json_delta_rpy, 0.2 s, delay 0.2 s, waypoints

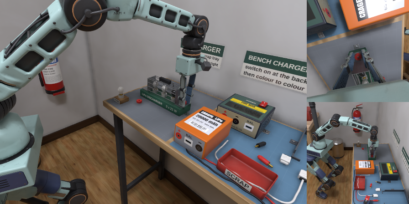R 648 8 63, 0 0 -100, -93 -37 0, 28. Base. Camera 270 -541 417, 35 80 -49, 92 -38 3

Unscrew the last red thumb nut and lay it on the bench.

{"arm": {"position": {"x": -1.6, "y": 22.3, "z": 0.0}, "rotation": {"roll": -0.2, "pitch": 0.4, "yaw": 0.2}}, "base": {"forward": -0.6, "left": 0.0, "turn_left": 0.0}}
